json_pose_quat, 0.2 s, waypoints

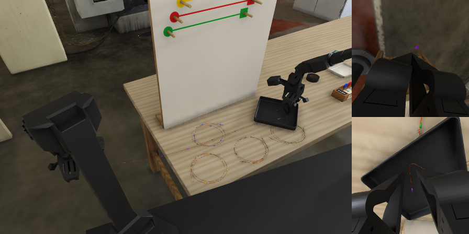R 433 -248 791, -5 1 -100, -53 85 4, 22. L 408 626 825, 26 2 -97, 97 3 26, 0. Camera -156 424 1476, 71 -20 -67, -31 -95 -5
{"right": {"position": [0.433, -0.248, 0.791], "rotation": [0.020, 0.277, -0.960, -0.012], "gripper": 0.022}, "left": {"position": [0.408, 0.626, 0.825], "rotation": [0.087, 0.691, 0.711, 0.099], "gripper": 0.000}}

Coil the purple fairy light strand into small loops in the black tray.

{"right": {"position": [0.437, -0.246, 0.811], "rotation": [0.022, 0.162, -0.987, -0.011]}, "left": {"rotation": [0.087, 0.690, 0.711, 0.099]}}
